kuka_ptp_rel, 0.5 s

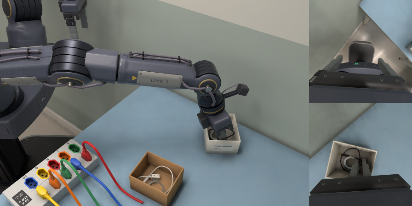R joints 6 75 14 27 -38 61 167, 765 -246 37, 32 -3 -95, 30 -95 13, 11. L joints -39 15 3 112 -17 67 50, 314 40 213, 0 0 -100, 0 -100 0, 110. Torso joints 460. Camera 596 -797 670, -3 74 -67, 100 4 -1

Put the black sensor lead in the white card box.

R: PTP_REL {A1 0.10, A2 -0.05, A3 -0.14, A4 0.45, A5 0.06, A6 -0.40, A7 0.45}
R: GRIP(0.0)
